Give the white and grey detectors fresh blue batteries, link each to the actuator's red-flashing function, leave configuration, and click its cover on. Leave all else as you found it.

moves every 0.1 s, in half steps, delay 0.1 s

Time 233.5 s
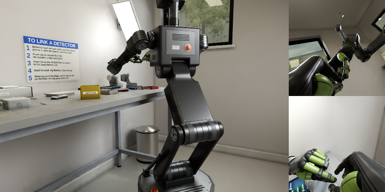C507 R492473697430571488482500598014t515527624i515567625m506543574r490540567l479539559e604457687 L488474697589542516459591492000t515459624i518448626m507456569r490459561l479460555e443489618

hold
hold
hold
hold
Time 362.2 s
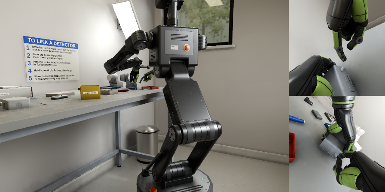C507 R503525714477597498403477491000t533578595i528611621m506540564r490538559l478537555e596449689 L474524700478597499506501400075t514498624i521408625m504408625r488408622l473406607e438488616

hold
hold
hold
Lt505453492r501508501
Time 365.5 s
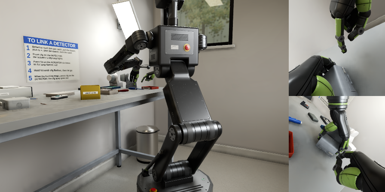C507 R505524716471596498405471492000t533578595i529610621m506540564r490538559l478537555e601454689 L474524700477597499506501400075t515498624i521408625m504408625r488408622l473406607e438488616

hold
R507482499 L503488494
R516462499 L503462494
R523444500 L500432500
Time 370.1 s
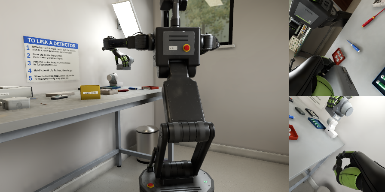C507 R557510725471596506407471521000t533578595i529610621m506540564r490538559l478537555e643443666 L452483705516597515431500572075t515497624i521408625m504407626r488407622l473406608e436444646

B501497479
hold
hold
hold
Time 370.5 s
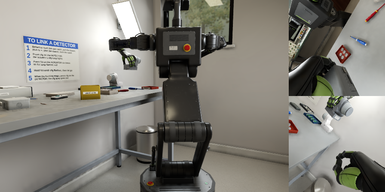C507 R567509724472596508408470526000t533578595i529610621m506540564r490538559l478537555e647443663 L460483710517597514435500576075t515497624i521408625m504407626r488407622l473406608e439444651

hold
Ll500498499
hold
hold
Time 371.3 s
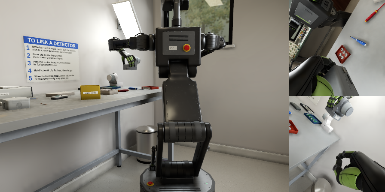C507 R566509724472596508408471526000t533578595i529610621m506540564r490538559l478537555e647443663 L459483710517597515435500576075t515497624i521408625m504407625r488407622l474411609e439444651

L503534497
L502564496
L500594494m500514499l499498499
L499608496
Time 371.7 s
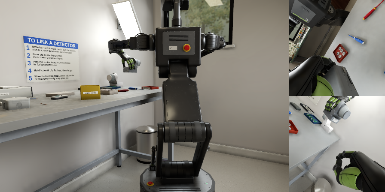C507 R566509724472596508408471526000t533578595i529610621m506540564r490538559l478537555e647443663 L459492710517597514435500576075t515497624i521408625m504407625r488407622l473407608e439448650

L499606496501500501500e507538504
L502588496l499499500
L502566496
L503546497
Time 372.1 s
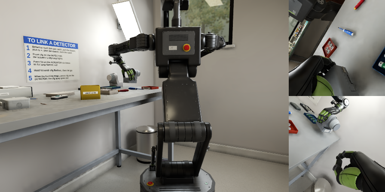C507 R566509724472596508408471526000t533578595i529610621m506540564r490538559l478537555e647443663 L459517710517598515434500575075t515497624i521408625m504407625r488407622l473408608e440459651

L503528497l499498499
L502516496
L502504496l499501500
Ll499503501
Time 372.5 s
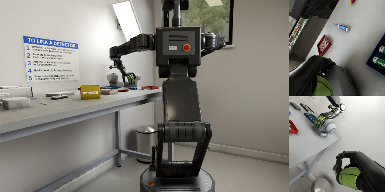C507 R566509724472596508408471526000t533578595i529610621m506540564r490538559l478537555e647443663 L459523710517597515434500576075t514497624i521408625m504407625r488407622l473407607e441461651

hold
L501498499
hold
hold
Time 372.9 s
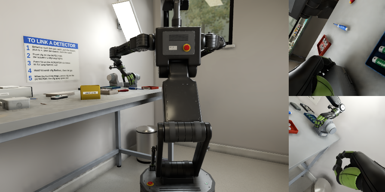C507 R566509724472596508408471526000t533578595i529610621m506540564r490538559l478537555e647443663 L459524710518597515434500575075t514497624i521408625m504407625r488407622l473408608e441461651

R503476497 Lt500474499i500515501m500508500r500504500l499501500
R501452499 L503498500t500498500i500501500m500501500r500501500l499500500
R501430499 Lt500502500i500498500m500498500r500498500l500498500
R502414496 L503494497t500503500i500496500m500496500r500496500
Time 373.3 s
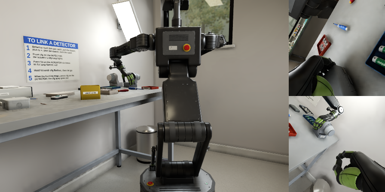C507 R566503724472596508408471526000t533578595i529610621m506540564r490538559l478537555e647440663 L459524710518597515434500576078t514499624i521407625m504406625r488406622l474408608e441461651

R502406496 L500474494t500510499i500492500m500491500r500491500l500492497
R501406499 L495450491t501515498i500489499m500488500r500489500l499488494
R503410497 L490434487t501510499m500491500l498489494
R502414496 L492422486i500497499r500496500l498495497e485466490
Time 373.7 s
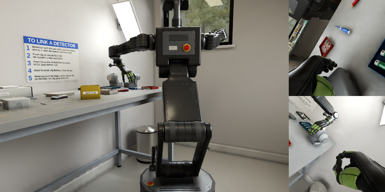C507 R566483724472596508408471526000t533578595i529610621m506540564r490538559l478537555e648429660 L458517709517597515434500576096t515512623i521395625m504395626r488396622l473398603e439459650

R500430497 L490412487e487460493
R501450499 L489412486l500501501
R503476500 L492430489
R503492497 L495450491
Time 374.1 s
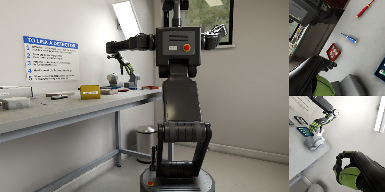C507 R566470724472596508408471526000t533578595i529610621m506540564r490538559l478537555e647421657 L455499706517597515435499576096t515513623i521396625m504393626r488393622l472395602e435451647

L497472494
hold
R501498499 L503496497
Lt500499500
hold
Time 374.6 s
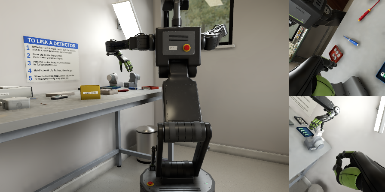C507 R566470724472596508408471526000t533578595i529610621m506540564r490538559l478537555e647421657 L454494706517597515434500576096t515513623i521396625m504393626r488393622l472396602e434449646

L503498497
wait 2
R500496497501500501500
R493492498504498504500
R480488500507498510500
R467480504511496514500e490508510
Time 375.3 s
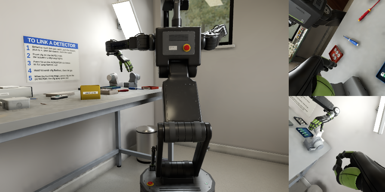C507 R564469725470595510408468524000t533578595i529610621m506540564r490538559l478537555e647422658 L454494706517597515434500576096t515512623i521396625m504393626r488393622l472396602e434449646

R456472506515496519500e486506511
R446466507518498524500e487512512
R440462510522500529500e487518515
R439456514525502529500e486520517
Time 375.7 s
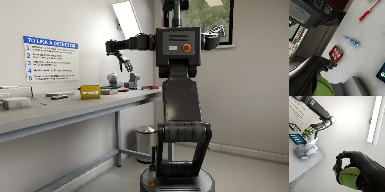C507 R554463727457589518413454519000t533578595i529610621m506540564r490538559l478537555e645423659 L454494706517597515434500576096t515512623i521396625m504393626r488393622l472396602e435449646

R442452517525508529500e484522518
R446454521523514527500e483524517
R451460524522518526500e481530518
R457468525518522522500e480532519
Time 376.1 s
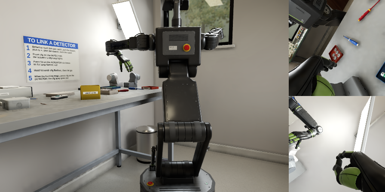C507 R540453732442573536425435513000t533578595i529610621m506540564r490538559l478537555e642427663 L454494706517597515434500576096t515512623i521396625m504393626r488393622l472396602e434449646

R467478526512526513500e480534519
R474496522507528504500e477534519
R480514517500528497500e480538517
R484532507493524487500e477538516
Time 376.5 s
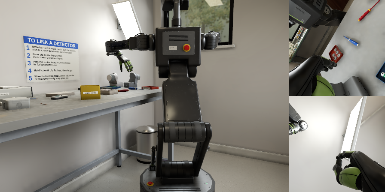C507 R532449739444563554435426519000t533578595i529610621m506540564r490538559l478537555e637433667 L454494706517597515434500576096t515512623i521396625m504393626r488393622l472396602e434449646

R494542497488520479500e478540515
R518542502484518477500e491538508
R551536512476516478500e503536503
R575532514474512478500e514538497
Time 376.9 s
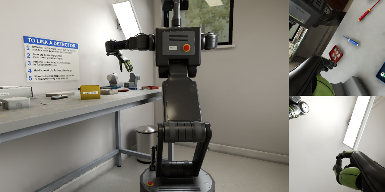C507 R532458740462574555431438537000t533578595i529610621m506540564r490538559l478537555e634441669 L454494706517597515434500576096t515512623i521396625m504393626r488393622l472396602e434449646

R578530500471504478500e516542496
R571528485471494481500e519536493
R563526470472484485500e516534493
R555520462475476488500e513536493
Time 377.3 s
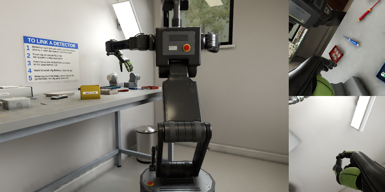C507 R549467739477591535423461550000t533578595i529610621m506540564r490538559l478537555e639452667 L454494706517597515435500576096t515512623i521396625m504393626r488393622l472396602e434449646

R546510459479472492500e514524492
R540506458483472497500e511524492 Le507498504
R538498461487472501500e511520492
R535498467491474503500e511516492
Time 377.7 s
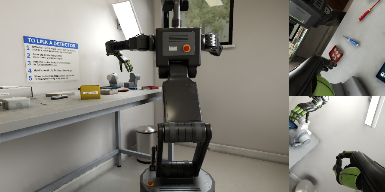C507 R558469731476595518413471540000t533578595i529610621m506540564r490538559l478537555e642456666 L454494705517597515434500576096t515512623i521396625m504393626r488393622l472396602e434449646

R533502474493480501500e507520493
R529500481496486501500
R521500488496492501500
R511498495
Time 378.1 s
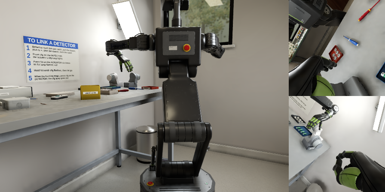C507 R565469725472596509408471526000t533578595i529610621m506540564r490538559l478537555e645460664 L454494706517597515434500576096t515512623i521396625m504393626r488393622l472396602e434449646

R506498497500500500500
hold
hold
hold
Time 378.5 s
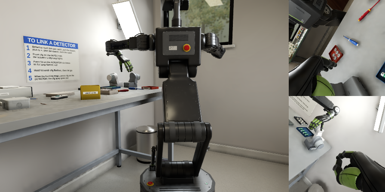C507 R566469724472596508408471526000t533578595i529610621m506540564r490538559l478537555e645460663 L454494706517597515434500576096t515512623i521396625m504393626r488393622l472396602e434449646

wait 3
Rt502500500i500502500m500500501
Rt510504499i500511495m500497515r500499505l500500501
Rt518512494i499520488m499520551r499504536l500498513
Rt520519487i498524484m499576557r495545561l493517543
Rt514521480i498521482m499611521r493602536l483563543
Rt507514483m500587490r494597505l481584515
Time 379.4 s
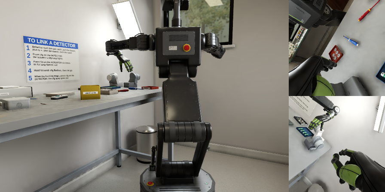C507 R566469724472596508408471526002t555593587i527634607m504584627r488558613l477542587e645460663 L454494706517597515434500576096t515512623i521396625m504393626r488393622l472396602e434449646

Rt499507491i500505494r497556482l486563490
Rt498501499i499500500m500507494l496523487
Rt500492507i494481515m499479513r500493504
Rt496478513i490449526m499431514r502455516l503479511
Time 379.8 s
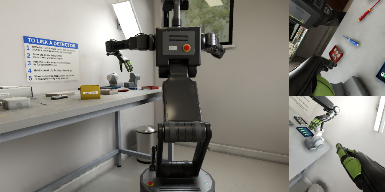C507 R566469724472596508408471526024t556603575i526638604m504646609r483638605l458617591e645460663 L454494706517597515434500576096t515512623i521396625m504393626r488393622l472396602e434449646

Rt486465512i493423520m501405481r505414496l511443508
Rt472456502i497434506m503425454r506417459l518427478
Rt473463494i500463498m502467455r505452447l514447459
Rt481476496i500489498m501494479r502488465l510481467
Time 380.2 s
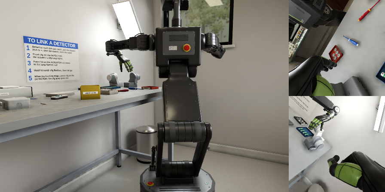C507 R566469724472596508408471526000t541569588i517565628m505550597r488552602l468558597e645460663 L454494706517597515434500576096t515512623i521396625m504393626r488393622l472396602e434449646

Rt491489496i500497499m500499493l503498487
Rl501500495
Rt498498498i501495498r500500499l500500496
hold
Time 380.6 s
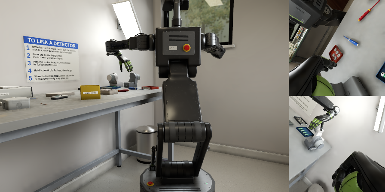C507 R566469724472596508408471526000t523545581i517551625m506543575r490540567l478538562e645460663 L454494706517597515434500576096t515512623i521396625m504393626r488393622l472396602e434449646

hold
Ri500499500 Lt506498501i500495498
Lt535474501i501489495m500491498r499496499l499499499
Lt557444488i504473485m500477493r498485494l497496497
